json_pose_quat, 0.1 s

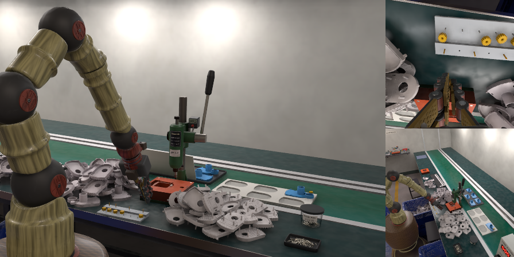R 538 7 56, 51 0 -86, -15 98 -8, 1. Base. Camera -725 -763 596, 89 42 -20, 43 -90 3
{"arm": {"position": [0.538, 0.007, 0.056], "rotation": [0.262, -0.085, 0.961, -0.021], "gripper": 0.001}, "base": [0.000, 0.000, 0.000]}

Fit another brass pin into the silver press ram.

{"arm": {"position": [0.539, 0.007, 0.060], "rotation": [0.283, -0.086, 0.955, -0.025], "gripper": 0.000}}
